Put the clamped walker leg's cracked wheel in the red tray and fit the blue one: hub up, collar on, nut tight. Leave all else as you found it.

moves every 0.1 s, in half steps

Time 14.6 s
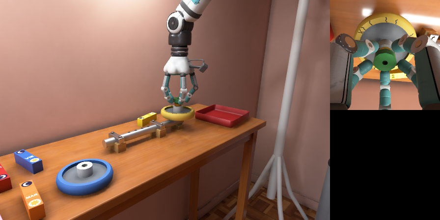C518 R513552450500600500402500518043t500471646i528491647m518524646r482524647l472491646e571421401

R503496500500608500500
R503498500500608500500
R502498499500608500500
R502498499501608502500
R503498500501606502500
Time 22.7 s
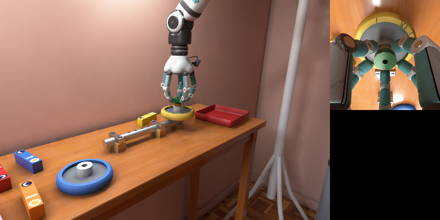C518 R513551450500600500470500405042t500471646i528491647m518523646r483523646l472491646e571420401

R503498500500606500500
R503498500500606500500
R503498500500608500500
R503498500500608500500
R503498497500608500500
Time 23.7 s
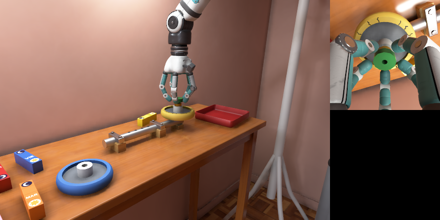C518 R513551450500600500425500566042t500471646i528491647m518523646r483523646l472491646e571421401

R503498500500606500500
R502498499500608500500
R503498500501608502500
R503498500501608502500
R503498500500606500500
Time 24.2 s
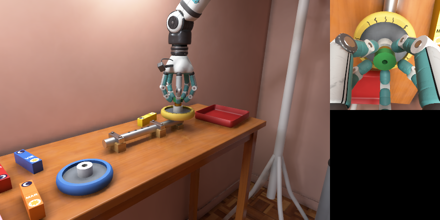C518 R513551450500600500514500599042t500471646i528491647m518523646r483523646l472491646e571420401

R503498500500606500500
R502498499500608500500
R503498497501608502500
R504498499501606502500
R503496500500606500500
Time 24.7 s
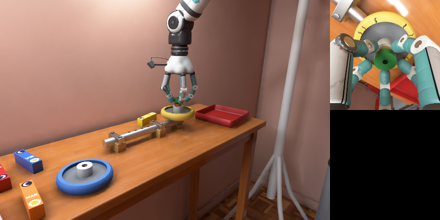C518 R513551450500600500590500543042t500471646i528491647m518523646r483523646l472491646e571420401

R501498502500608500500
R503498500500608500500
R504498499500608500500
R502498499501590502500
R502498499501550502500
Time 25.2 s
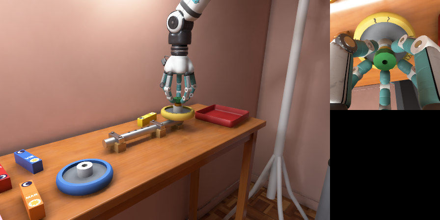C518 R513551450500600500590500456042t500471646i528491647m518523646r483523646l472491646e571420401

hold
hold
hold
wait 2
R503500500
hold
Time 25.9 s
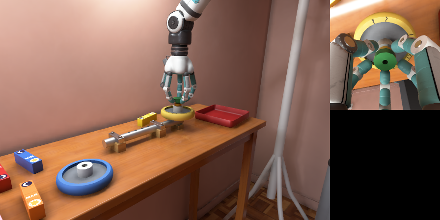C518 R513551450500600500589500454042t500471646i528491647m518523646r483523646l472491646e571420401

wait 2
Rt500502500i497501499m499499500r501498500l502501500
Rt500504500i495502499m497497500r503496500l504501500
Ri495501500
Rt500504500i496501500m497497500r503496500l504501500
Rt500504500i496501500m498497500r503496500l504501500
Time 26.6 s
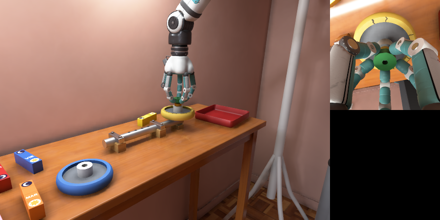C518 R513551450500600500589500454033t500475646i523493647m515520646r486520647l476492646e571420401

Rt500502500i495502500m498497500r500500499l504501500
Rt500499500i500500499m498496500r500500499l504501500
Rt500501500i498501499m499499500r502497499l501501500
Rt500507497i490503495m495493496r507490496l508503496
Rt500513495i483505492m491487492r511485492l515505492
R502498499500484500500t500511495i485505493m492489493r509487493l513504493
R502498499500444500500i486505493
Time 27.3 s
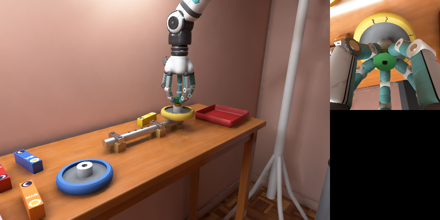C518 R513551450500600500591500458030t500477646i521493646m513518646r487519647l479493646e571420401

R502498499500408500500
R502498499500394500500m493488493
R502498499500392500500t500512494i484505491m492486492r510485491l515505492
R502498499500392500500t500513493i482505490m491485490r511484489l517506490
R503498500500394500500i481506490m490484490r512483489l518506490
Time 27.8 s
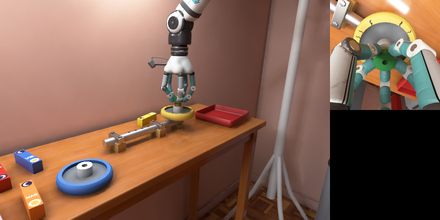C518 R513551450500600500588500547029t500477646i521493646m513519646r487519647l479493646e571420401

R503496500500394500500t500513493
R502496499500392500500
R502496499500392500500
R503496500500392500500
R503496500499392498500
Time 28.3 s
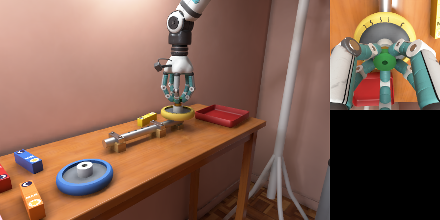C518 R513551450500600500509500600029t500477646i521493646m512518646r487519646l479493646e571420401

R503496500499394498500
R502496499500394500500
R502496499500392500500
R503496500500392500500
R503496500500392500500
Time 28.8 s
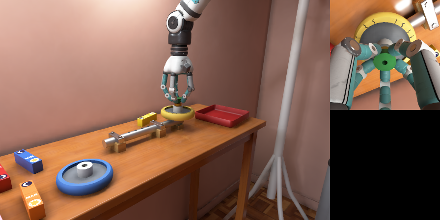C518 R513551450500600500421500562029t500477646i521493646m512518646r487519646l479493646e571420401

R503496500500392500500
R503496500500392500500
R503496500500394500500
R502496499500394500500m491484490r511483490l518507490
R502496499500392500500
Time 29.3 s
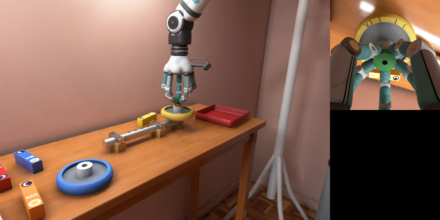C518 R513551450500600500402500478029t500477646i521493646m512518646r487519646l479493646e571420401

R502496499500392500500
R503496500500392500500
R502496499500392500500
R502496499500392500500
R502496499500392500500
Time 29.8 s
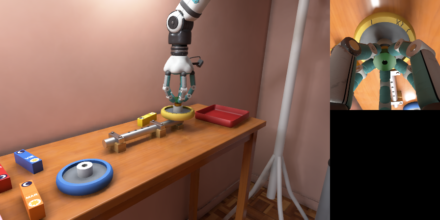C518 R513551450500600500475500403029t500477646i521493646m513518646r487518646l479493646e571420401

R502496499500394500500
R502496499500394500500
R502496499500398500500
R502496499498432501500
R502496499498472501500
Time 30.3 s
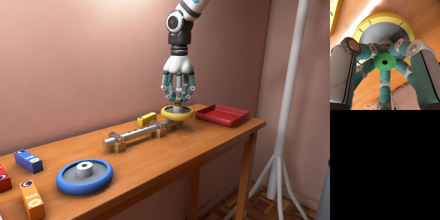C518 R513551450500600500558500419029t500477646i521493646m513518646r487518646l479493646e571420401

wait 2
Rt500511495i485505492m493487492r508486492l514505492
Rt500504498i494502497m497495497r503494497l506502497
Rt500499500i501500500m500501500r500501500l499500500
hold
Rm500500499r499500500
Rt500499500i500500499m500500499r499500500l499500500
Rt500498500i502499500m501502500r498502500l497499500
Rt500496500i504499500m502503500r497503500l496499500
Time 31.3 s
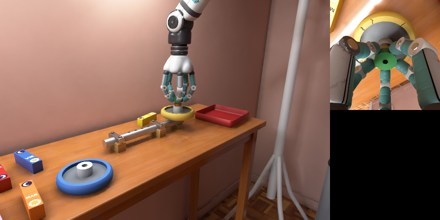C518 R513551450500600500560500420034t500474647i523492647m514520646r486520647l477493646e571420401

hold
Rt500499500i503499500r498502500
R503500500500506500500m501501500l498499500
R503500500500540500500t500499500
R503498500500580500500t500499500
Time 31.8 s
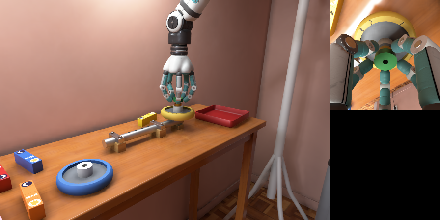C518 R513551450500600500550499414041t500471647i528491647m516523646r483524647l473491646e571421401

R503496500500602500500m501501501
R503498500500608500500
R504498499500608500500
R503498500500606500500
R503498500502606499500
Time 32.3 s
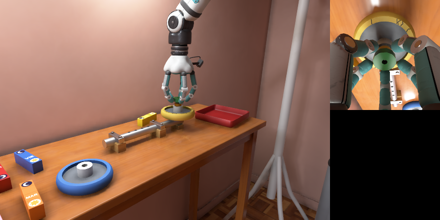C518 R513551450500600500457500410043t500471647i528491647m517524647r483524647l472491646e572420401

R503498500502608499500
R502498499500608500500
R502498499501608502500
R503498500501608502500
R503498500500606500500
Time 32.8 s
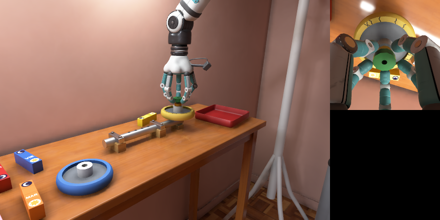C518 R513551450500600500403500477043t500471647i528491647m517524647r483524647l472491646e571420401

R503498500498606501500
R503498500500608500500
R503496500500608500500
R502498499500608500500
R503498500501608502500
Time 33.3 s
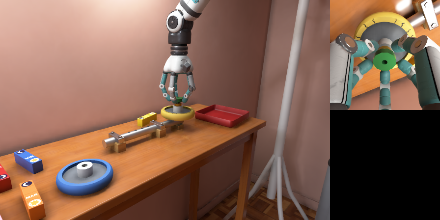C518 R513551450501600500435500576043t500471647i528491647m517524647r483524647l472491646e571420401

R503498500501606502500
R503498500500606500500
R503498500500608500500
R503498500500608500500
R503498497501608502500
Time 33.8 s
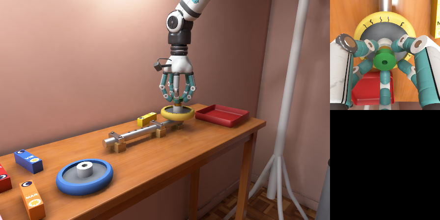C518 R513551450501600500519500598043t500471647i528491647m517524647r483524647l472491646e571421401

R503498497501608502500
R503498500500606500500
R503498500498606501500
R503498500501608502500
R503496500501608502500
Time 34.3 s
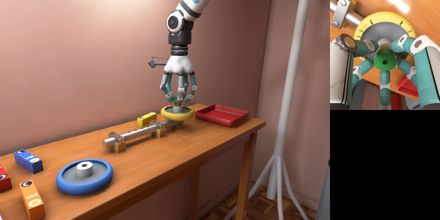C518 R513551450500600500592500538043t500471647i528491647m517524647r483524647l472491646e572420401

R502498499500606500500
R503498500500606500500
R503498500500584500500
R503498500500542500500
hold
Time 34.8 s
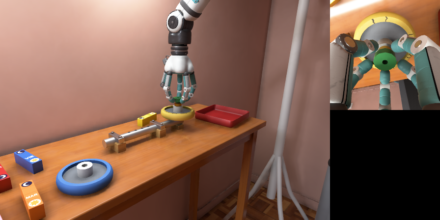C518 R513551450500600500588500453043t500471647i528491647m517524647r483524647l472491646e571420401

hold
hold
Rt500503500i496501500m498496500r503496500l503501500
Rt500505500i495502500m497495500r503495500l504502500
Rt500505500i495502499m496495499r504495499
Rt500505500i494502499m496495499r504495499l504502500
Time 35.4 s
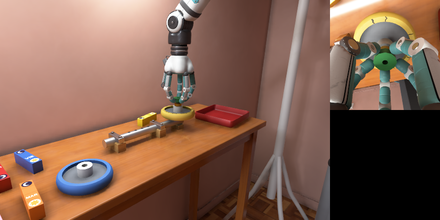C518 R513551450501600500588500453033t500475647i524492647m515520647r486520647l476492646e571421401

Rt500505500i499500500m496496500r503495500l504501500
Rt500501500m499499500r501499500l501500500
Rt500505497i492503496m495493496r505493495l507502496
Rt500510494i484505492m491488491r510487491l514504492
Ri485505492m491488492r509488492l513504493
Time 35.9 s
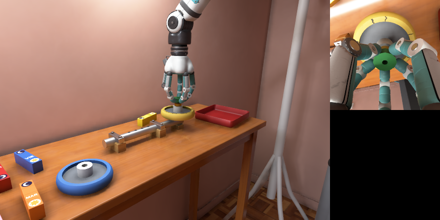C518 R513551450501600500589499453028t500477646i522493646m513518646r487518646l478493646e571421401

Ri486504493m492489493
R502496499500478500500t500509496
R502496499500434500500r509489493
R502496499498404501500
R502496499498394501500t500510495i485504492m491488492r510488492l514504493
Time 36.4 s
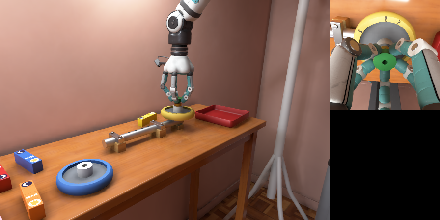C518 R513551450501600500600499493028t500477646i522493646m513518646r487517646l478493646e571421401

R502496499500392500500t500512494i482505490m489486490r512486490l517505491
R502496499500392500500t500513494i481505490m488485490r513485490
R502496499500392500500
R502496499498392501500r513485489
R502496499498392501500
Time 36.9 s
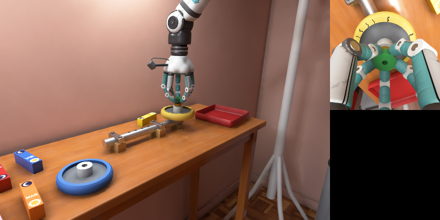C518 R513551450500600500552500585028t500478646i522494646m513518646r487518646l478493646e571420401

R502496499500394500500
R502496499500392500500
R502496499500392500500
R502496499500392500500
R502496499500392500500
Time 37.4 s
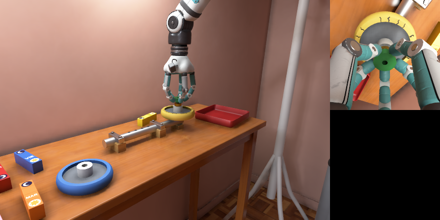C518 R513551450500600500457500590028t500478646i522494646m513518646r487517646l478493646e571420401

R502496499500392500500
R502496499500394500500
R502496499500394500500
R503496500499392498500t500513493i481503490r514485489
R503496500499392498500
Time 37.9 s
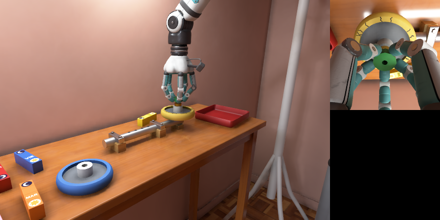C518 R513551450501600500401501513028t500478646i522493646m513518646r487517646l478493646e571420401

R503496500500392500500
R503496500500392500500
R502496499500392500500
R502496499500392500500
R503496500500392500500
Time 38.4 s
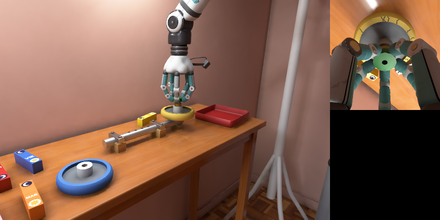C518 R513551450500600500428501431027t500478646i522493646m513517646r487517646l478493646e571420401

R503496500500392500500
R503496500500392500500
R503496500500392500500
R503496500500392500500
R503496500500394500500
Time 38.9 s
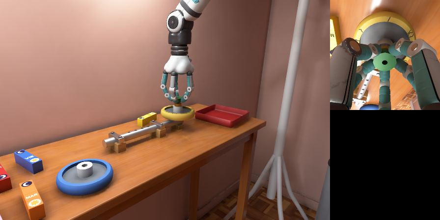C518 R513551450500600500529500404028t500478646i522493646m513517646r487517646l478493646e571420401

R503496500500404500500r514486489
R502496499500440500500
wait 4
Rt500509495i486502493m491489493r510490493l512503494
Rt500503498i496501498m497497498r503497498l504501498
Rt500499500i501500500m500501500r500501500l499500500
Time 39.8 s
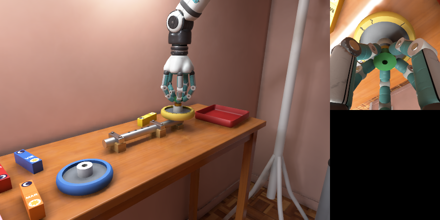C518 R513551450500600500560500420029t500477646i522493646m514518646r487518646l478493646e571420401

hold
R503496500m500500499r500501500l499500500
Rt500499500i500500499m500500499r499500500
Rt500497500i502499500m501502500r498502500l497499500
Rt500495500i504498500m502504500r498503500l496499500
Rt500497500m502503500l497499500
Rt500498500i502499500m502503500r498503500
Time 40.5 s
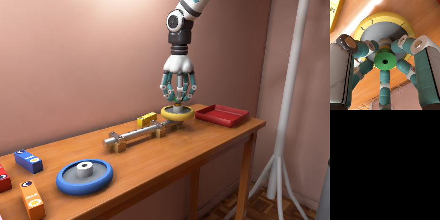C518 R513551450500600500560500420039t500472646i527491646m517522646r484522647l473492646e572420401

R503498500500510500500l499499500
R503498500500548500500
R503498500500586500500
R502498499500604500500
R502498499500606500500
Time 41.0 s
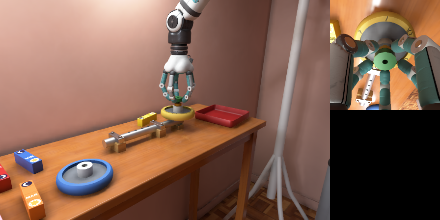C518 R513551450501600500502500400042t500471646i528491647m518524646r483524647l472491646e571420401

R503498500501606502500
R503498500501608502500
R503498500500608500500
R503498500500606500500
R503498500500606500500
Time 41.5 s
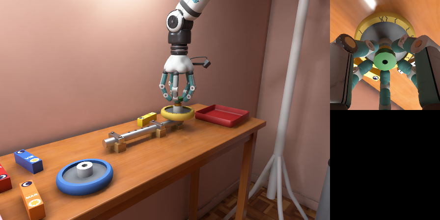C518 R513551450501600500418501443042t500471646i528491647m518524646r483524647l472491646e571420401

R502498499500608500500
R502498499501608502500
R503498500501606502500
R503498500500606500500
R503498500500608500500
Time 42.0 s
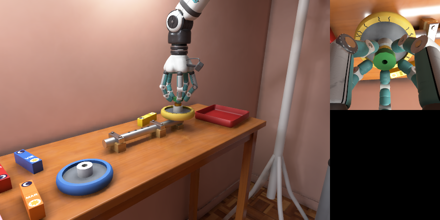C518 R513551450501600500404501529042t500471646i528491647m518524646r483524647l472491646e571420401

R503498500500608500500
R504498499501608502500
R504498499501606502500
R502498499498606501500
R503498500498608501500
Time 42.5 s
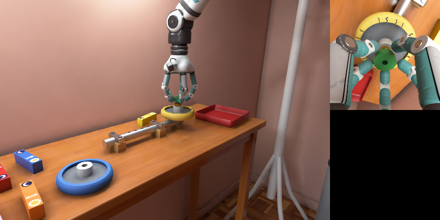C518 R513551450500600500482500598042t500471646i528491647m518524646r483524647l472491646e571420401

R503498500500608500500
R503498500500606500500
R502498499501606502500
R503498500501608502500
R502496499500608500500
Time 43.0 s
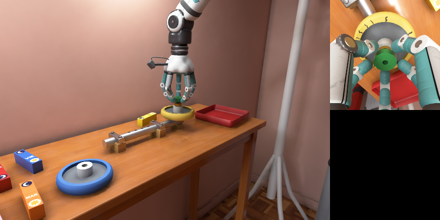C518 R513551450500600500572500569042t500471646i528491647m518524646r483524647l472491646e572420401

R503498500500606500500
R503498500500606500500
R503498500500608500500
R502498499500608500500
R502498499500606500500
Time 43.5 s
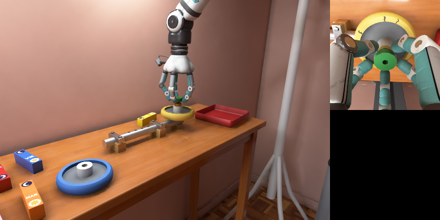C518 R513551450500600500599500487042t500471646i528491647m518524646r483524647l472491646e572420401

R503498500500576500500
hold
R503498500500506500500
hold
Rr501499500
Rt500504500i496501500m498497500r503496500l503501500
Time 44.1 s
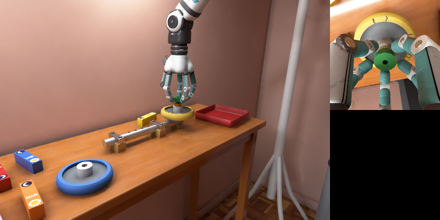C518 R513551450500600500589499455042t500471646i528491647m518524646r483523647l472491646e572420401

Rt500505500m497497500l504501500
Ri495502500m497497500r503496500
Rt500505500i495502500m497496500r503496500l504501500
Rt500499500i495502500r503495500l504501500
Rt500499500i498501500m501500500r500499499l504501500
